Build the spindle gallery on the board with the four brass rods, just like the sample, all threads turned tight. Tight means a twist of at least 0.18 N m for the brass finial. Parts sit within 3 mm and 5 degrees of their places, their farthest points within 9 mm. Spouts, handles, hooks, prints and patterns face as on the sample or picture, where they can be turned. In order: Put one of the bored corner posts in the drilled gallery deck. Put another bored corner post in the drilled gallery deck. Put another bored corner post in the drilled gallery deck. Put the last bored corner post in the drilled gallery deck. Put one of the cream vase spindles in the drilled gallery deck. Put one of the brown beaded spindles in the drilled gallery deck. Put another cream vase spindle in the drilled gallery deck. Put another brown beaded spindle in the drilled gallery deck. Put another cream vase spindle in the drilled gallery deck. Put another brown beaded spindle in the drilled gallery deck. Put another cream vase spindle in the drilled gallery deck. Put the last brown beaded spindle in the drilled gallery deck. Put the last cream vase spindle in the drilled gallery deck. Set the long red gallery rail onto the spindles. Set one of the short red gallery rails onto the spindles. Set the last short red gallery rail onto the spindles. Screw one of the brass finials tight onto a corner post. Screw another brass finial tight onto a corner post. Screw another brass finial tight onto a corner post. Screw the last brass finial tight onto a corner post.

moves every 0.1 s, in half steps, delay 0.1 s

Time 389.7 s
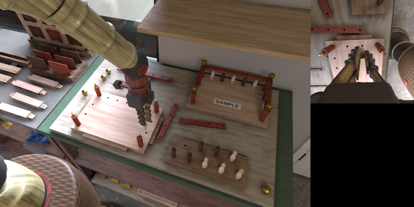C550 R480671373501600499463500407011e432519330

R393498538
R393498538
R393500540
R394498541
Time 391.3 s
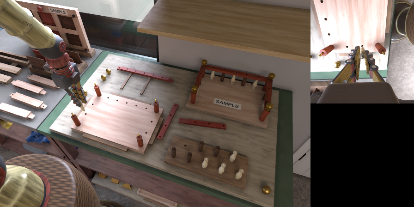C550 R414672399500600500463500407011e404517340

hold
hold
R503498497
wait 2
R501496498
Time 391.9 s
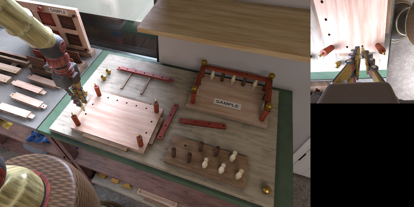C550 R414672399500600500463500407011e404517340

hold
R501502498
R500514496498500499500
R500520496
R501516498
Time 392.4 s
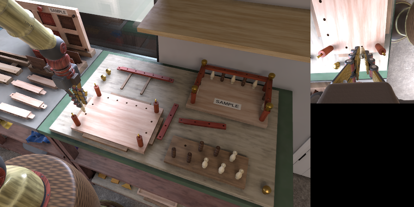C550 R414674399501600499463499407011e404518341

R501514498
R502514496
R502520496
R502528494
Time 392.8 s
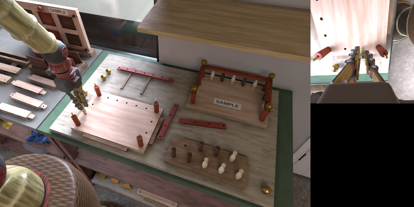C550 R414677399501600499463499407011e404520344

R500532494
R500524494
hold
hold
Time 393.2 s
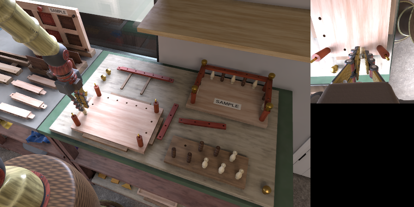C550 R414680399501600500463500407011e404521346

R500508494498500499521
R502500496
R502498496
R502496496
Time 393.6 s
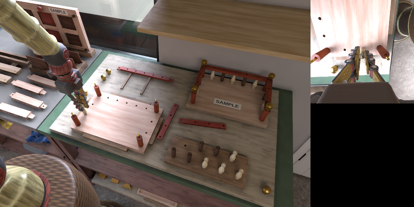C550 R414680399501600499463499407013e404521346

hold
hold
hold
R501494498
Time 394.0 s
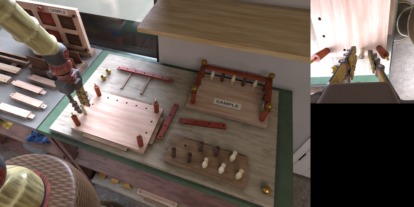C550 R414680399501600499463499407032e404521346

R500476500
R503454497
R518436488
R538434477
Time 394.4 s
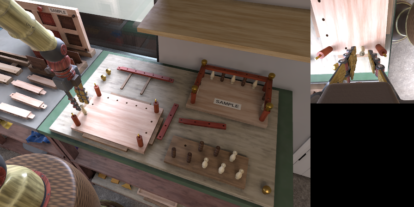C550 R414673399501600499463500407032e404518342

R565456462
R589480452
R598496445
R600498446500500500500
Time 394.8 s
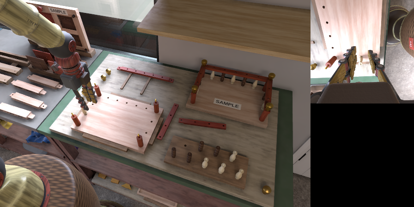C550 R429665390500600499463500407032e407513332

R599498443
R600498442
R600498442
R599498443
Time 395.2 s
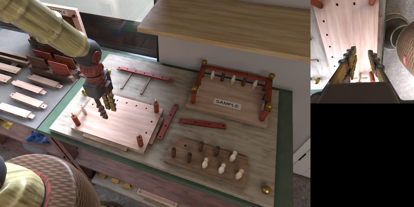C550 R450665379499600500463500407032e415513326

R599498443
R599498443
R599498443
R597500443
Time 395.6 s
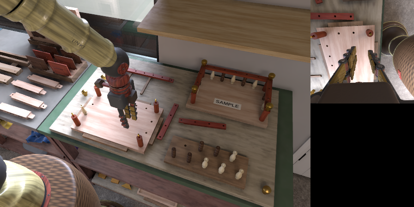C550 R471665367499600500463500407032e423513323

R597498443
R597498443499500497500
R597498443
R596498446
